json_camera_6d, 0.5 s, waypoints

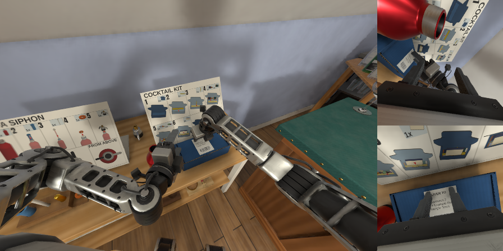R 55 60 613, -14 43 89, 91 -29 28, 40. L -43 57 439, 21 -52 83, -8 -85 -52, 70. Base. Camera 568, 0 -70 -72
{"right": {"position": [0.055, 0.060, 0.613], "rotation": [-0.385, -0.852, 0.355, 0.913, -0.293, 0.284], "gripper": 0.040}, "left": {"position": [-0.043, 0.057, 0.439], "rotation": [-0.974, -0.046, 0.223, -0.078, -0.852, -0.518], "gripper": 0.070}, "base": [0.000, 0.000, 0.000]}

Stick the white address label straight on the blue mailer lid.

{"right": {"position": [0.084, 0.021, 0.560], "rotation": [-0.352, -0.876, 0.330, 0.926, -0.275, 0.259], "gripper": 0.071}, "left": {"position": [-0.043, 0.057, 0.438], "rotation": [-0.974, -0.046, 0.223, -0.079, -0.852, -0.518], "gripper": 0.070}, "base": [0.000, 0.000, 0.000]}
